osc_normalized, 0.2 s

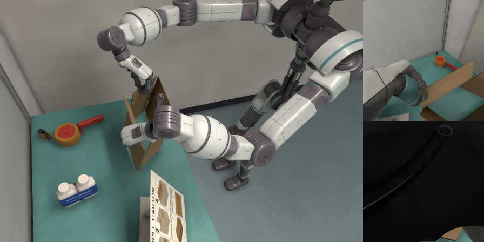R 753 -93 285, 0 1 -100, -70 72 1, 0, tips 23 49 152, 30 68 155, 7 65 154. L 840 156 280, -21 -32 -92, -98 14 17, 0, tips 23 -50 153, 30 -68 154, 6 -66 153. Base. Camera 974 701 1137, -30 -53 -79, -93 36 11

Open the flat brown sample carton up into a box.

[0.138, -0.005, -0.003, 0.002, 0.005, -0.218, 1.00, 0.000, 0.000, 0.000, 0.000, 0.000, 0.000, 0.000, 0.000, 0.000, 0.037, -0.024, -0.007, 0.005, 0.035, 0.187, 1.00, 0.000, 0.000, 0.000, 0.000, 0.000, 0.000, 0.000, 0.000, 0.000, 0.000, 0.000, 0.000]
